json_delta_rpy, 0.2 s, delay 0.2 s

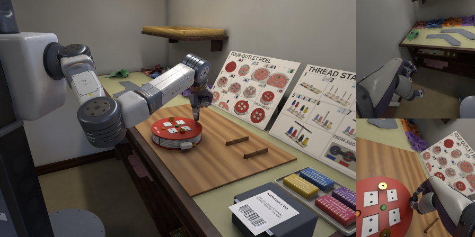R 156 -623 891, 0 0 -100, 99 -15 0, 5, tips 15 34 124, 16 62 125, 7 45 63, -10 43 56, -22 42 51. L 422 360 1030, -10 -36 -93, -97 23 2, 27, tips 15 -14 124, 21 -77 125, 6 -34 76, -9 -32 67, -20 -34 61. Base. Camera -668 -691 1225, 91 15 -39, 17 -99 0

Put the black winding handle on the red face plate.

{"right": {"position": {"x": -0.3, "y": 0.3, "z": -2.9}, "rotation": {"roll": -0.1, "pitch": 0.5, "yaw": 0.0}, "grip": 0.00}}
